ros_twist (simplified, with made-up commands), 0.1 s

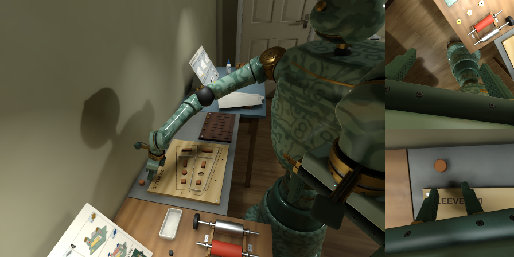R 635 -303 59, 31 -17 -93, -48 -88 0, 39. L 451 291 443, 0 0 -100, 0 -100 0, 110. Base. Camera 678 357 762, -30 -74 -60, -90 43 -8

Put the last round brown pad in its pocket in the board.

right_twist: {linear: {x: 0.127, y: -0.029, z: -0.025}, angular: {x: -0.11, y: -0.13, z: 0.15}}
right_gripper: {position: 0.039}
left_twist: {linear: {x: 0.000, y: 0.000, z: 0.000}, angular: {x: 0.00, y: 0.00, z: 0.00}}
left_gripper: {position: 0.110}
cmd_vel: {linear: {x: 0.000, y: 0.000}, angular: {z: 0.00}}
